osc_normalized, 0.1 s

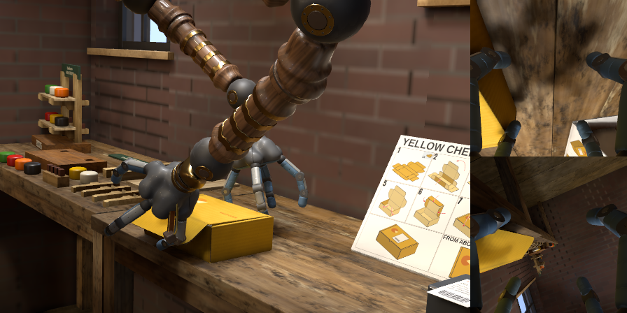R 330 32 102, -17 83 -53, -45 41 79, 151, tips 0 -85 180, 85 0 179, 0 85 179, -85 0 179. L 679 77 71, 17 -22 -96, 62 78 -7, 149, tips 0 85 179, 84 0 179, 0 -84 179, -84 0 179. Base. Camera -165 -1270 452, 48 86 -16, 88 -48 4

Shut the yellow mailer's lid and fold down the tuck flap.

[0.024, 0.025, 0.022, -0.002, 0.006, -0.051, -0.58, 0.000, 0.000, 0.000, 0.000, 0.000, 0.000, 0.000, 0.000, 0.000, 0.000, 0.000, 0.000, 0.000, 0.000, 0.000, 0.000, 0.000, 0.000, -0.54, 0.000, 0.000, 0.000, 0.000, 0.000, 0.000, 0.000, 0.000, 0.000, 0.000, 0.000, 0.000, 0.000, 0.000, 0.000]
